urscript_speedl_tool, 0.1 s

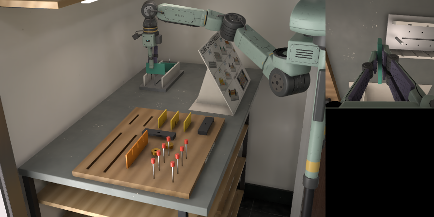R -65 548 1667, 0 100 1, 30 -1 95, 7. Base. Camera 690, -1 42 91, 100 3 0

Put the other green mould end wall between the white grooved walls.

speedl(in_tool([0.000, 0.000, 0.000, 0.00, 0.00, 0.00]), a=5)
rq_move(254)
set_base([0.123, -0.060, -0.21])
